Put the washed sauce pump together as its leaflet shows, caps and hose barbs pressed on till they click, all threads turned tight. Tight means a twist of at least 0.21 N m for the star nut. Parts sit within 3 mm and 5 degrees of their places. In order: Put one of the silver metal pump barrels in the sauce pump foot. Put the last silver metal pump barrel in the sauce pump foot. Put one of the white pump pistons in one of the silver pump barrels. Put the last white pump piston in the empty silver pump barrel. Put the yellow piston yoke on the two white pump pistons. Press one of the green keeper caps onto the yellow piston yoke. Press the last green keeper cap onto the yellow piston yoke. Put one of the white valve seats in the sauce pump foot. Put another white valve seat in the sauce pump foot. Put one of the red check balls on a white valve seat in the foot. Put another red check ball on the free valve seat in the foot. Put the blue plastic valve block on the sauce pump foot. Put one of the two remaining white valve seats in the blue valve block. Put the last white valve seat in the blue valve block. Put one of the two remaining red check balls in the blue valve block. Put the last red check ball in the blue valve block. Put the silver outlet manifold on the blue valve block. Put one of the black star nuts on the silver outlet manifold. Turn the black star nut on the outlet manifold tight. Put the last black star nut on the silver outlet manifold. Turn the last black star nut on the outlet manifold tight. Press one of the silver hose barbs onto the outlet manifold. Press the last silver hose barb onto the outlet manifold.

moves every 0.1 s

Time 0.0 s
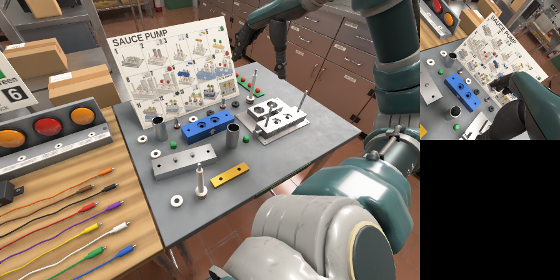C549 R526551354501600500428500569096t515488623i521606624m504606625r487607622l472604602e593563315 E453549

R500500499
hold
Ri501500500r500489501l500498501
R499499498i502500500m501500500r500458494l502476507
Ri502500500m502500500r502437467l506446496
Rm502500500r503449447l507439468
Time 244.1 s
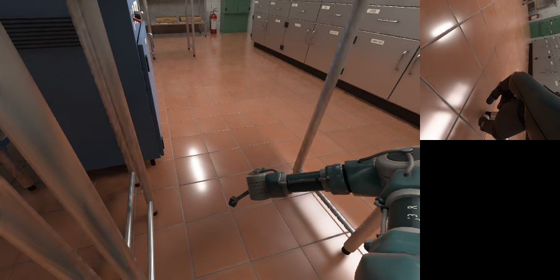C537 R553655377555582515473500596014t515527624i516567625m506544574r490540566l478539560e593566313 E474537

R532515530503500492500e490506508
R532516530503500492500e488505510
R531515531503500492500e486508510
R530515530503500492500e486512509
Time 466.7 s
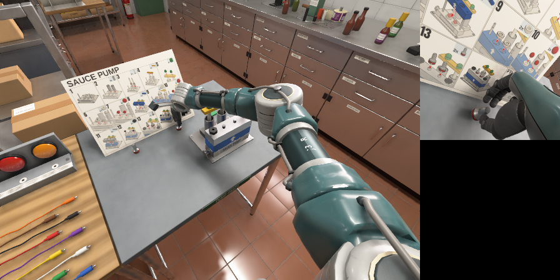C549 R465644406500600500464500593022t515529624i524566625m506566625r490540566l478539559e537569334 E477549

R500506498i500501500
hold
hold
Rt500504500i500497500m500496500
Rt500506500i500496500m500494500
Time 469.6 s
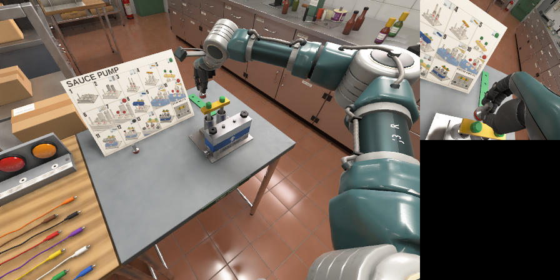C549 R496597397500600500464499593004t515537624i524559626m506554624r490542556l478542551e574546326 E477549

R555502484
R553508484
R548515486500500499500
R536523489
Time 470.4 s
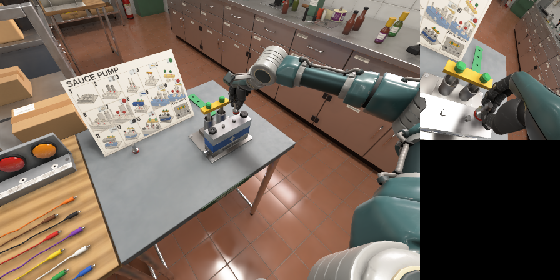C549 R523610389500600500464500593004t515537624i524559626m506554624r490543556l478542551e595552311 E477549

hold
hold
R500499498
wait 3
R499499498501500501500
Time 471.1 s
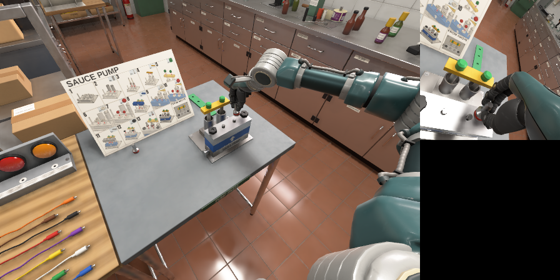C549 R523610389500600500464500593004t515537624i524559626m506554624r490543556l478542551e595552311 E477549

R499500497
R499500496501500501500
R499500496501500501500
R500500496502500502500
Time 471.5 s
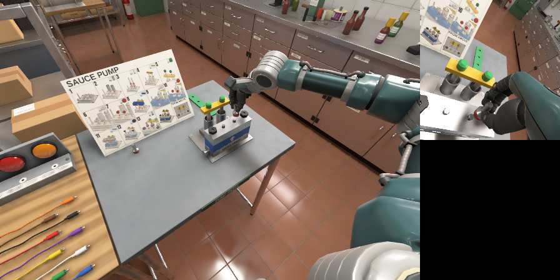C549 R523611388498600501464498593004t515537624i524559626m506554624r490543556l478542551e596552311 E477549

R500500497502500502500
R499500497502500502500
R498500496
R499500496501500501500
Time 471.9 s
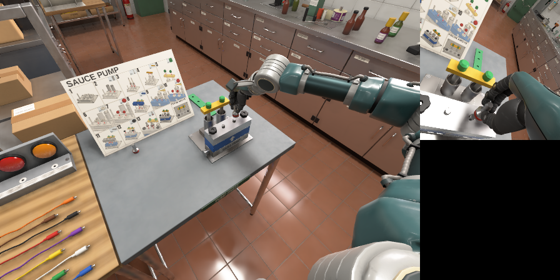C549 R523611388496600503464495593004t515537624i524559626m506554624r490543556l478542551e597553309 E477549

R500500496501500502500
R500500497502500502500i498490497m500499500
R500501496
R499501496501500501500
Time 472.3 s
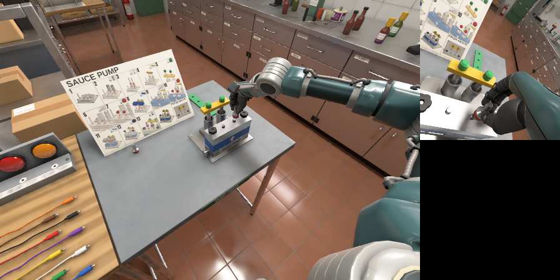C549 R523612387494600505464493593004t515537624i524559626m506554625r490543556l478542551e598553308 E477549

R499500496501500502500
R499500497502500502500
R499500497
R499500496502500501500
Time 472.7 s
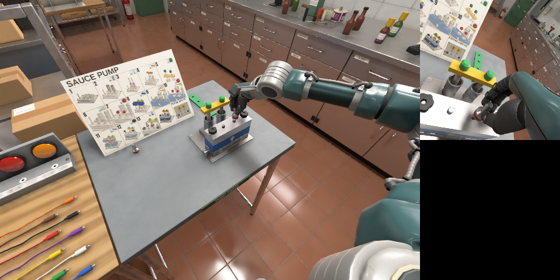C549 R523612386491599507464490593004t515537624i524559626m506554625r490543556l478542551e599554307 E477549

R499500496
R500501497501500501500
R499502498
R499502499
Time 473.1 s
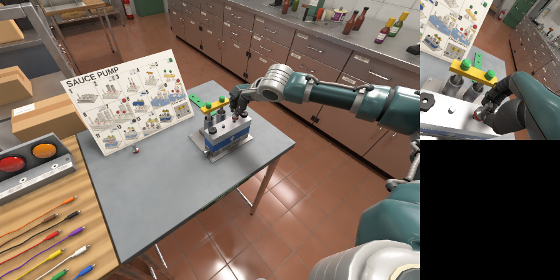C549 R523613386490599508464489593004t515537624i524559626m506554625r490543556l478542551e600554306 E477549

R499502499
R500502498t502508498
R500502498
R499502498
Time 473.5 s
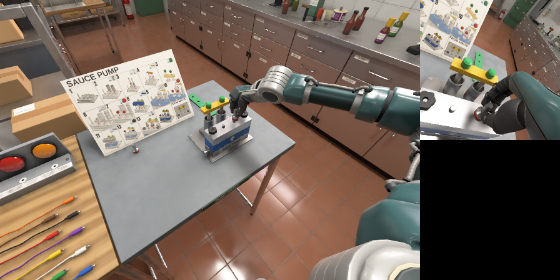C549 R523614386490599508464489593005t515536624i524559626m506554625r490543556l478542551e600554306 E477549

R499503499
R499504499
R499499499
hold
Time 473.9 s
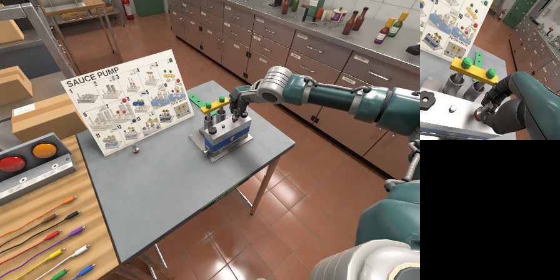C549 R523614386490599508464489593005t514536624i524558626m506554625r490543556l478542551e599554307 E477549

hold
hold
hold
hold
hold
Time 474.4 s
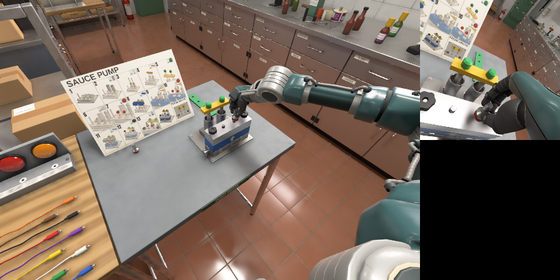C549 R523614386490599508464489593005t514536624i524558626m506554625r490543556l478542551e599554306 E477549

R500497498t503510497i499492497
R500496498
R499495498501500501500
R499497498
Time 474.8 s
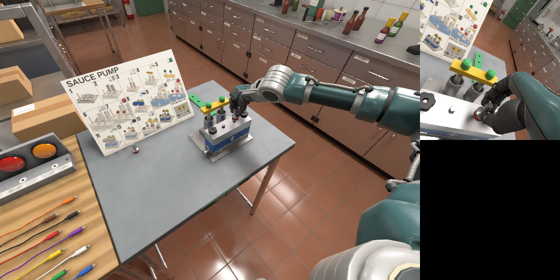C549 R523613386489599509464488593004t515536624i525558626m506554625r490543556l478542551e600554306 E477549

R500498498501500502500
R500499498502500502500t502507498i498494498m501500500
Rr500500501l500500501
R500499498501501501500
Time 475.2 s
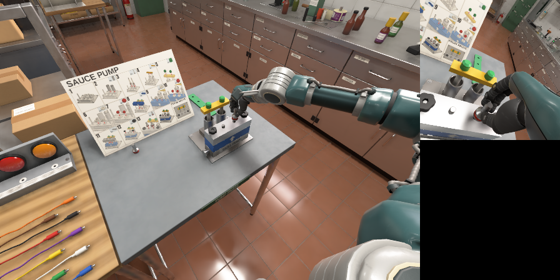C549 R523613386488599510465486592005t515536624i524559626m507554625r490543556l478542551e601554305 E477549

R499499498501500502500
R499499498502500502500
R500499498
R500499498501500501500t502508498
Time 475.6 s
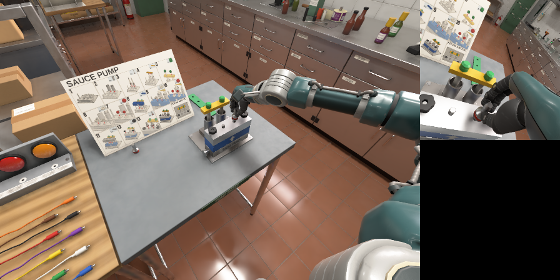C549 R523613385485598512465484592005t515536624i524559626m507554625r490543557l478542552e601555304 E477549

R499499498501500502500
R499499498502500502500
hold
R500501498r500500499
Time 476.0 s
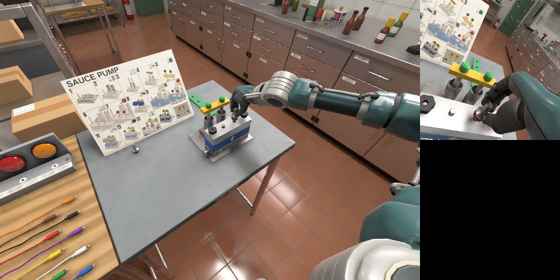C549 R522613385483598514465481592005t515536625i524559626m507554625r490543557l478542552e602555303 E477549

R500502499i498492497
R500503499t502509497l500500499
R499502499
R499502498
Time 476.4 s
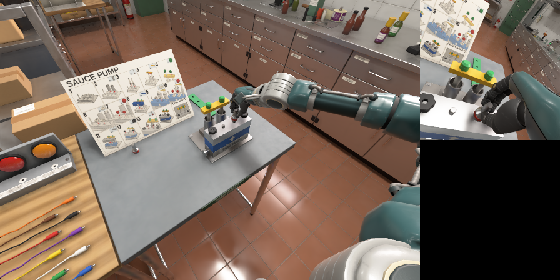C549 R523614385483598514465481592005t515536624i524559626m507554625r490543556l478542551e602555303 E477549

R499503498m499498499
R499505498
R499505498
R499505499t502510497m500499500
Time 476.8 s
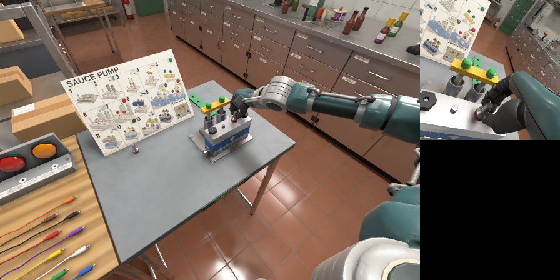C549 R523616385483598514465481592005t515536624i524559626m506554625r490543556l478542551e602556304 E477549

R500503499
hold
hold
R499499498
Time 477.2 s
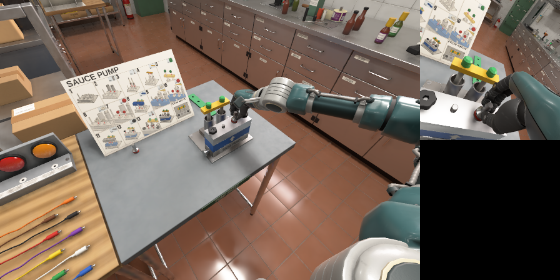C549 R523617385483598514465481592005t515537624i524559626m506554625r490543556l478542551e602556304 E477549

hold
Rt503515495i498488495m500496498r500500501l501500501
Rt504523491i497484493m500492496
Rt504525490i497483493m500491496
R499500498r500501499
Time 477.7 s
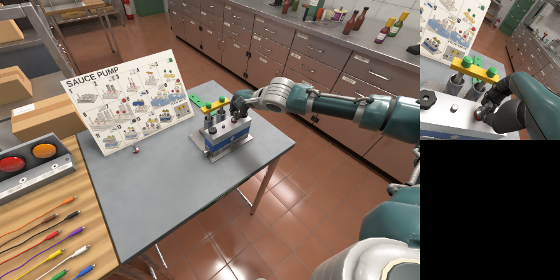C549 R523617385483598514465481592003t515538624i525558625m506553625r490542557l478542552e602556304 E477549

R499501498l500500499
R500503498t505524490i495483493
R500504498m499491495
R500506498
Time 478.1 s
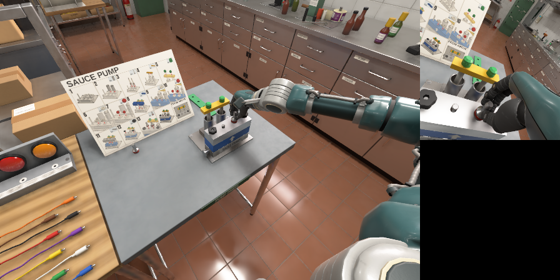C549 R523618386483598514465481592002t515539624i525559626m507553625r490543556l478542551e602556304 E477549

R500508498
R501509498
R501511498
R501513498
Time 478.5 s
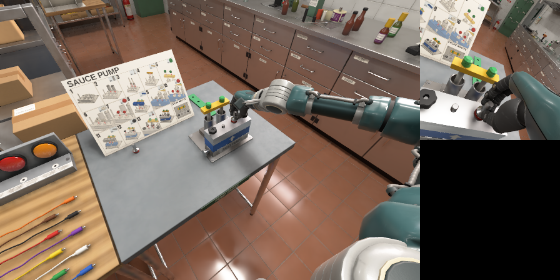C549 R523618386482597515465480592002t515539624i525559626m507553624r490543556l478542551e602556305 E477549

R501515499
R501517499t503525488i497486494m499489494
R501517499
R498500500499500500500
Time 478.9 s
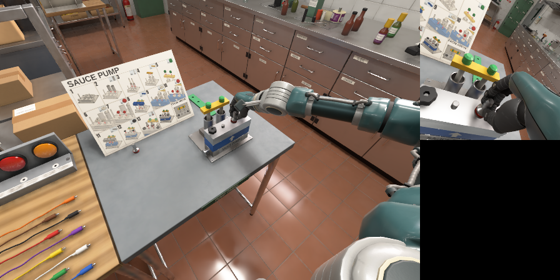C549 R523619386482597515465480592000t515542622i526561626m507550622r490543556l478542551e602557305 E477549

R497498501
hold
Rt503523490i496485495m498495497
hold
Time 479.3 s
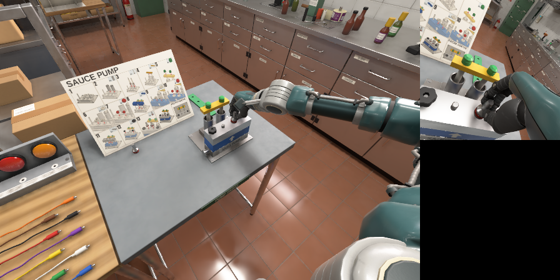C549 R523618386482597514465481592000t514541623i526560626m506548622r490543556l478542551e601557304 E477549

hold
R499500499500500500500
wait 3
Rt504517493i497489496m500496498
Rt501506498i499496499m500499499
Rt500499500i500501500m500501500
Rt500499500i500501500m500501500
Rt500499500i500502500m500502500
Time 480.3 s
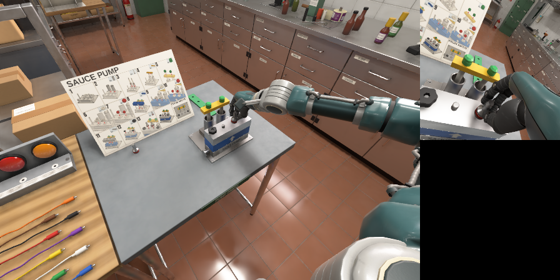C549 R523618385482597514465481592001t513539623i526562626m505549622r490543556l478542551e602556304 E477549

R499500499t500498500i500502500m500503500
Rt500494500i500505499m500509501r500499501l500499501
Rt501489500i499505499m500515502r500499502
Rt502489501i498503500m501515503r500498506l501498505
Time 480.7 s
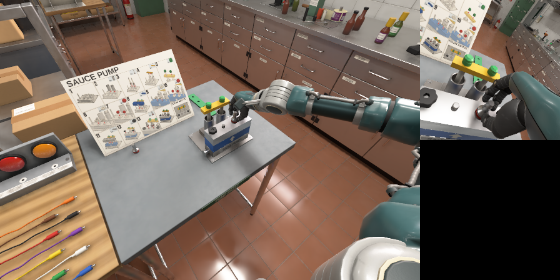C549 R523619385482597514465481592018t514531623i525567625m505561623r490542557l478541552e602556304 E477549

Rt501494501i498500500m501508502r500499504l501499504
R500497498i499499500m501502501r500497504l501498504
R499490498500500499500r500499505l500499504
R497479499l500500504
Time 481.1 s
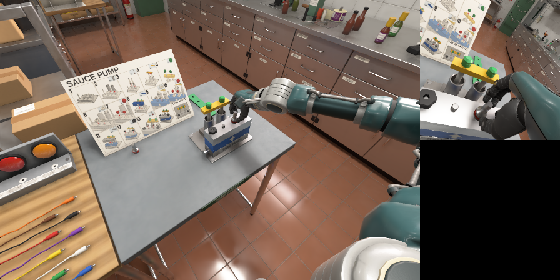C549 R523616385483598514465481592024t514527624i524566626m506566625r491540564l479539558e602556303 E477549

R491466498
R484459496499500499500t501498500i500502500m500502500
R468465494498500498500
R453479492498500498500
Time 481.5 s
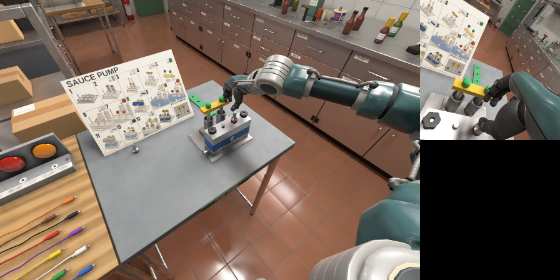C549 R514603384485598512465483592027t515526624i524568626m506568625r490540565l478539559e599554306 E477549

R444499491497500497500t500499500e467496532
R444512491498500497500e464499533
R445519491498500497500e461503532
R446522490498500498500e459505529
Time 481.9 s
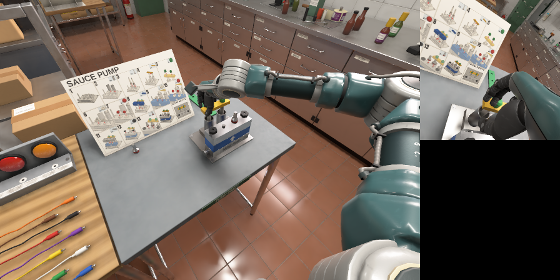C549 R492607381489599509465487593028t515525624i524568626m506568625r490540565l478539559e586553319 E477549

R446521491498500498500
R446521491498500497500
R445522490498500497500
R445522490498500498500
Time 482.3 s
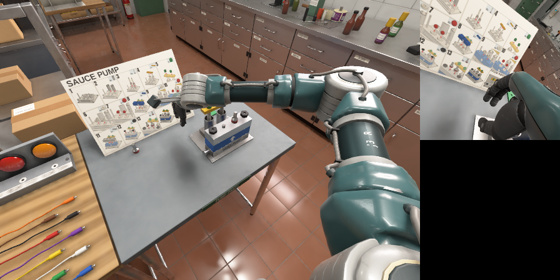C549 R474615378492599507464491593028t515525624i524568626m506568625r490540565l478539559e567556330 E477549

R446522491498500498500e448510515
R446521491498500498500e444510512
R446521491498500497500e443511508
R446522490498500497500e442512504
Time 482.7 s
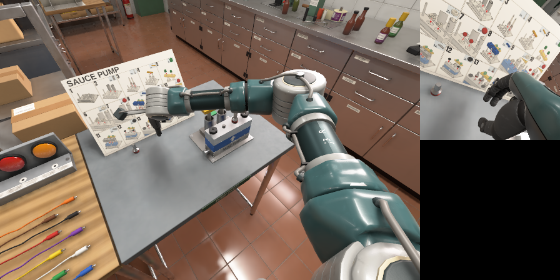C549 R449625375496600503464496593028t515525624i524568626m506568625r490540565l478539559e545561335 E477549

R448521491498500498500
R450520491498500498500
R457516492
R465514493499500499500
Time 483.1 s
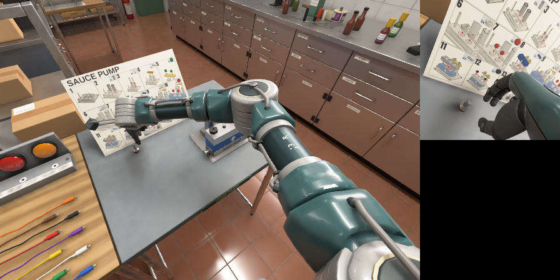C549 R433632372499600501464499593028t515525624i524568626m506568625r490540565l478539559e524566334 E477549

R475510495499500499500
R483507496
R492503497
hold
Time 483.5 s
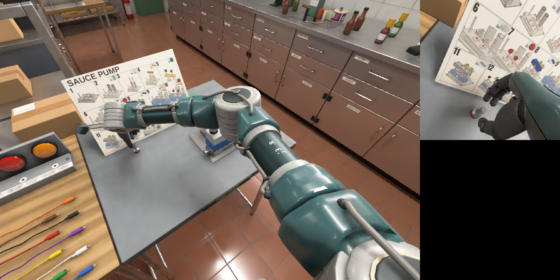C549 R425635371500600500464500593028t515525624i524568626m506568625r490540565l478539559e515569332 E477549

R500499499
hold
hold
R500504504t500502500i500498500
R500510508t500507499i500496499m500498499r500500499l500500499
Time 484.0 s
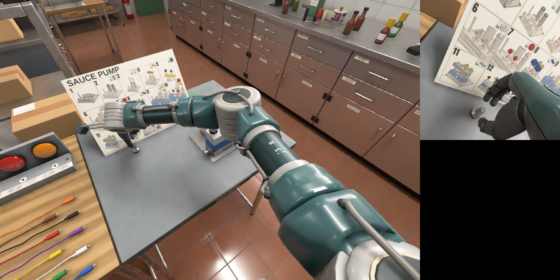C549 R425635372500600500464500593027t515525624i524568626m506568625r490540565l478539559e515569332 E477549

R501516507t500502500i500498500m500499500r500500501l501500500e494507497
R500519502t500499500i500501500e494507497
R500517499m500500501l500500501
R500513499i500501500
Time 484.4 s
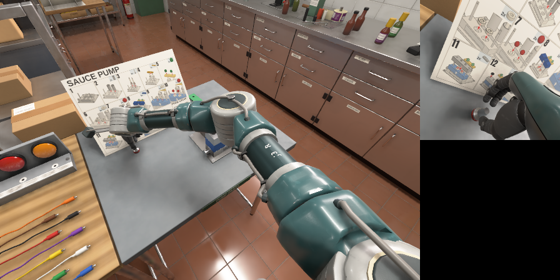C549 R425642374500600500464500593025t515527624i524567625m506567625r490540566l479539559e513572331 E477549

R500506500
hold
hold
Rt500502500i500497500m500497500
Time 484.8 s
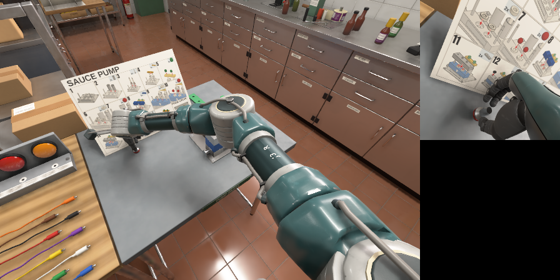C549 R425644374500600500464500593025t515527624i524567625m506567625r490540566l478539560e513573331 E477549

R500500498t500504500i500495500m500495500
Ri500495500m500495500
Rt500504500i500495500m500495500
Rt500503500i500495500m500495500
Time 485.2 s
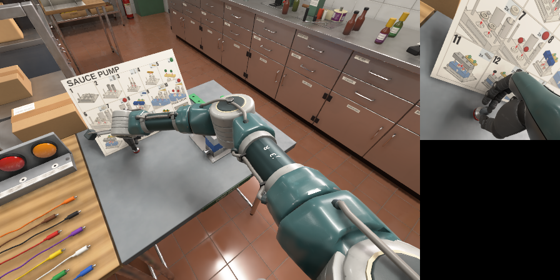C549 R425644374500600500464500593015t515531624i524561625m506560625r490540566l478539560e513573331 E477549

Rt500503500i500495500m500495500
Rt500499500i500495500m500495500
Ri500495500m500495500
Ri500499500m500495500
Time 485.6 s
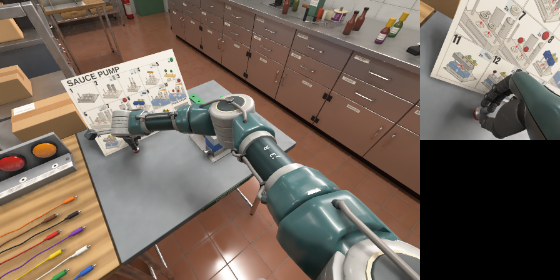C549 R425644374500600500464500593009t515530624i524556626m506554626r490540566l478539560e513573330 E477549

Rt500503499i499498499m500499499
Rt500507499i499497499m500499499r500500497l500500498
Rt500505499i499498499m500500499
R501498498t500505499i500497499m500499499r500500497l501500497
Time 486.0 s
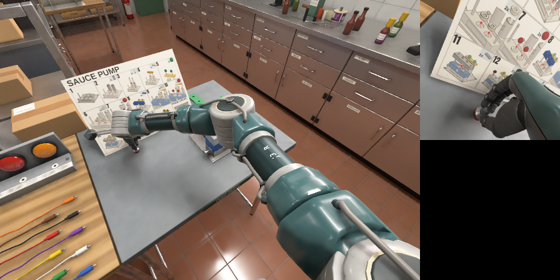C549 R425644374500600500464500593007t515532624i523555625m506554625r490540564l478539558e513573331 E477549

R505493499t501505499m500498499r500500497
R512486500t501506499i499496499l501501498
R524479502t501507499i499495499m500497499r500500497l500500498
R535476502i499494498r500500497l500500498
